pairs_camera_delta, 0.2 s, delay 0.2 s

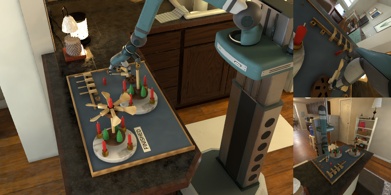R -137 -129 1742, 6 63 77, -100 5 4, 55, tips 15 -1 125, 15 94 126, 7 45 63. Base. Camera 2008, -1 -76 -65

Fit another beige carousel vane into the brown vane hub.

position x=+0 y=+5 z=+5 rotation rx=-0.2 ry=-0.2 rz=+1.6 grip=-15 thumb thumb_x=+1 thumb_y=+16 thumb_z=+1 index index_x=+0 index_y=-16 index_z=+1 middle middle_x=+0 middle_y=+0 middle_z=+0 | base forward=+0 left=+0 turn_left=+0.0
